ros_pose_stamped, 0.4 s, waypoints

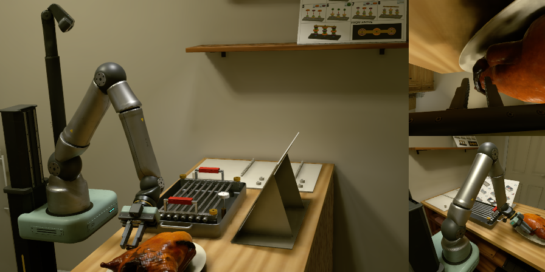R 409 -274 71, 2 -86 -51, 100 1 3, 25. Base. Camera 1047 -1482 690, -31 92 -23, 95 30 -4
pose: {position: {x: 0.4090, y: -0.2740, z: 0.0706}, orientation: {x: 0.615, y: 0.612, z: -0.341, w: 0.361}}
gripper: {position: 0.0252}
base: {forward: 0.0000, left: 0.0000, turn_left: 0.000}

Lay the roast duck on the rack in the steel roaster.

pose: {position: {x: 0.4096, y: -0.2937, z: 0.0589}, orientation: {x: 0.615, y: 0.612, z: -0.340, w: 0.362}}
base: {forward: 0.0000, left: 0.0001, turn_left: 0.000}
